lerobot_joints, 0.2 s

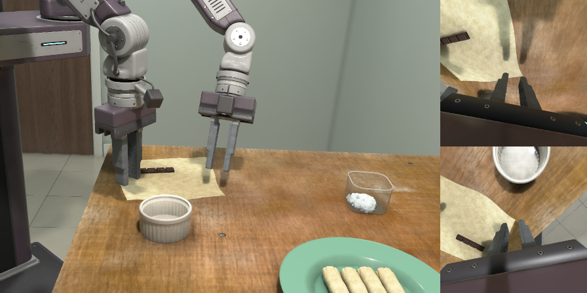R joints -25 69 62 2 48 14, 506 25 54, -1 3 -100, 16 -99 -3, 23. L joints 13 72 64 38 44 79, 585 194 53, 20 -39 -90, 87 49 -2, 24. Torso joints 679. Camera 1138 -479 442, -59 72 -37, 75 65 7
{"right_j1.pos": -24.5, "right_j2.pos": 68.9, "right_j3.pos": 62.4, "right_j4.pos": 2.2, "right_j5.pos": 48.2, "right_j6.pos": 13.9, "right_grip.pos": 21, "left_j1.pos": 13.0, "left_j2.pos": 71.5, "left_j3.pos": 63.8, "left_j4.pos": 37.8, "left_j5.pos": 44.4, "left_j6.pos": 79.5, "left_grip.pos": 22, "t1.pos": 678.6}

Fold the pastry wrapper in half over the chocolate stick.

{"right_j1.pos": -24.6, "right_j2.pos": 69.0, "right_j3.pos": 62.4, "right_j4.pos": 2.3, "right_j5.pos": 47.9, "right_j6.pos": 13.8, "right_grip.pos": 21, "left_j1.pos": 13.9, "left_j2.pos": 74.9, "left_j3.pos": 57.1, "left_j4.pos": 38.2, "left_j5.pos": 46.8, "left_j6.pos": 83.9, "left_grip.pos": 22, "t1.pos": 678.6}
